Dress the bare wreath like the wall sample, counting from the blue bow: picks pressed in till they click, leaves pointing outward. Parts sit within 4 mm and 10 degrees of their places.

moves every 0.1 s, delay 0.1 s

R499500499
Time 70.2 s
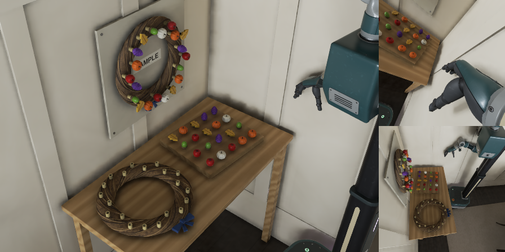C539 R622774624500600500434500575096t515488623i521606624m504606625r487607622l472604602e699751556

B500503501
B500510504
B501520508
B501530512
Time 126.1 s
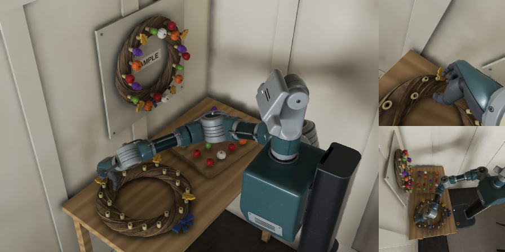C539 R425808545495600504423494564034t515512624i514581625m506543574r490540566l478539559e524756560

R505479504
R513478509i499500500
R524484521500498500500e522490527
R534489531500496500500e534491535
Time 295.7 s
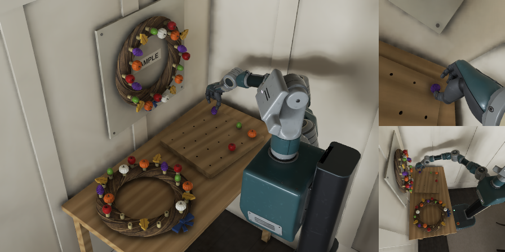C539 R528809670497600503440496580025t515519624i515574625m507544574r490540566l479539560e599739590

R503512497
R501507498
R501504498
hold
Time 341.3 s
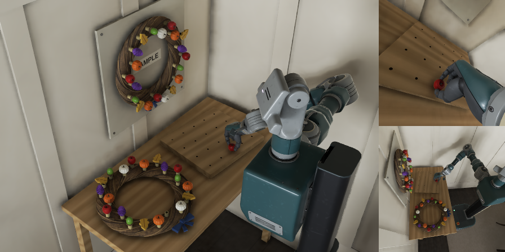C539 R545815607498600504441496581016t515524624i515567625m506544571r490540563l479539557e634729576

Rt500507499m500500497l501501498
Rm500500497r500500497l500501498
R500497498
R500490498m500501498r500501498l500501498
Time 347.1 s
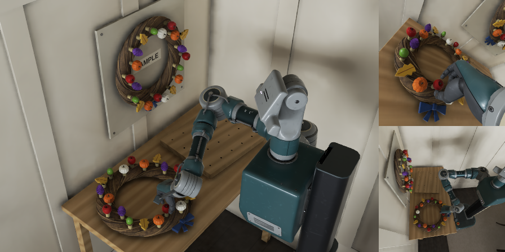C539 R479807515497600504441495581025t515519625i515575626m506544567r490542559l478541554e525736567

R507488490m500500506l500500503
R509493488r500499505
R509499488r500500502l500500502
R506505491m500500501r500500502e495498495
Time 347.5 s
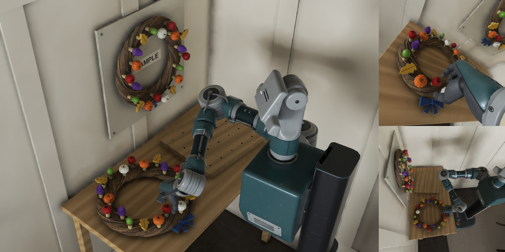C539 R482802511497600504441495581029t515517624i515577626m506544574r490540565l478540557e523734566

R503508494e497500497
R501510497e499502499
R501510499l501499501
R501510499
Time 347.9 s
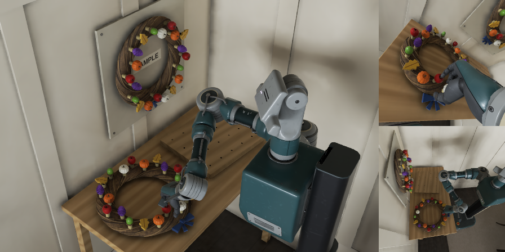C539 R483805510497600504441495581029t515516624i515577625m506544574r490541566l478540559e522736564

R501511499
hold
Ri501500501
hold
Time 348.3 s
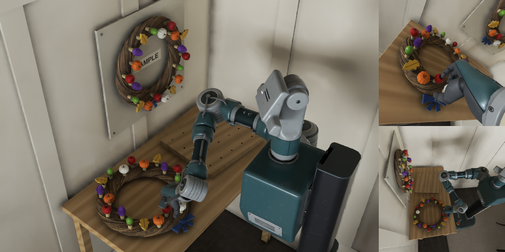C539 R483806510496600505441494581029t515516624i514577625m506544574r490540566l479539560e522736564

R502508498
R502507498t500497500i501503501
R501498499t500492500i501510501
R500485499t500486500i502517500
R501469499t500486500i501519499
R505457498499499499500t500490500i500509499e502462506
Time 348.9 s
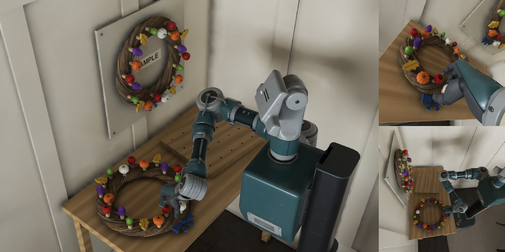C539 R483803510497600504441495581041t515509625i516587626m506544574r490540566l479539560e522735564

R512450498499499499500i499501500e503444502
R517448496498500499500e507430500
R520456495498500498500e511432497
R519466495498500498500e513442495
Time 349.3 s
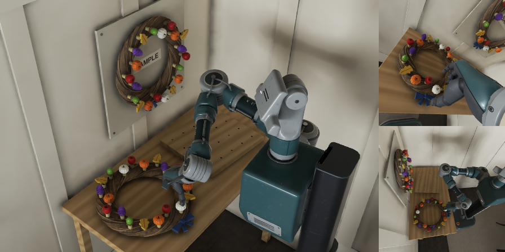C539 R488783509498600502440497580055t515499625i515595625m506544574r490540566l479539560e523715565

R515482497e510467496
R509494498e506487500
R504503498e502497502
R501506499500500499500
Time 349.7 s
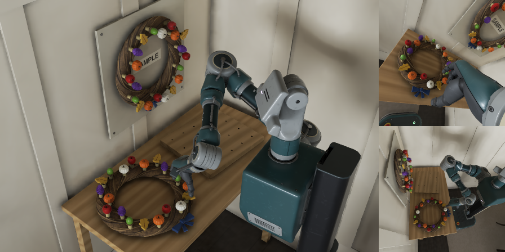C539 R494774508499600500440499580055t515499625i515595626m506544574r490540566l479539560e527700564

R500507498
R500505498
hold
hold
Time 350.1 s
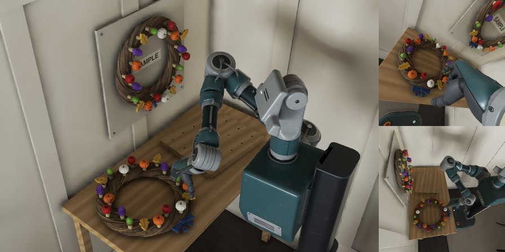C539 R494776508500600500440500580055t515499625i515595626m506544574r490540566l479539560e526701564

hold
hold
hold
hold
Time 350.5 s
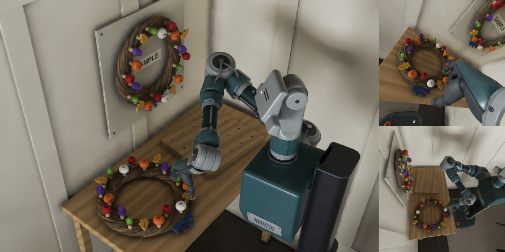C539 R494776508500600500440500580055t515499625i515595626m506544574r490540566l479539560e526701564

hold
hold
hold
hold
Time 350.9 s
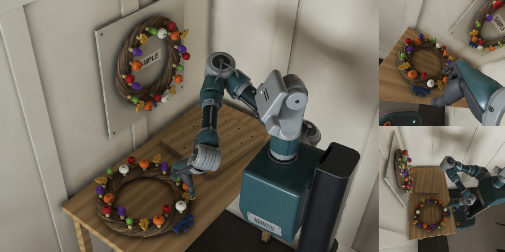C539 R494776508500600500440500580055t515499625i515595626m506544574r490540566l479539560e526701564

done
